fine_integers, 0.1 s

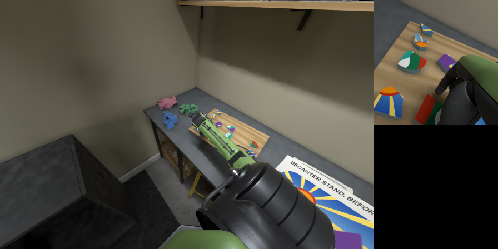R 475 -525 43, 16 -2 -99, -7 -100 1, 39, tips 15 9 124, 15 84 126, 6 43 74, -10 40 66. Base. Head -40 45. Camera 113 -57 686, 54 -45 -71, -64 -77 0
47524,-52548,4321,31146,-1124,2594,3949,1485,909,12413,1463,8394,12561,596,4322,7388,-975,4031,6603,0,0,0,-6979,7860

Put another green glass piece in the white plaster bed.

47480,-52506,3234,31238,-1145,2631,3960,1497,959,12491,1464,8411,12561,597,4323,7398,-974,4036,6606,17,3,5,-6952,7859
